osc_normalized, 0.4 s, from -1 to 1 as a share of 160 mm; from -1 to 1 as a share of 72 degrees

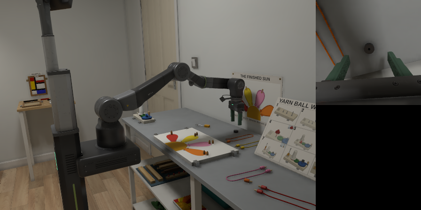R 817 -51 70, 0 0 -100, 22 98 0, 77. Base. Camera -235 -1289 551, 39 89 -22, 91 -41 -6

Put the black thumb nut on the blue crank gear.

[0.001, 0.004, -0.074, 0.000, 0.001, 0.007, 0.18, 0.000, 0.000, 0.000]
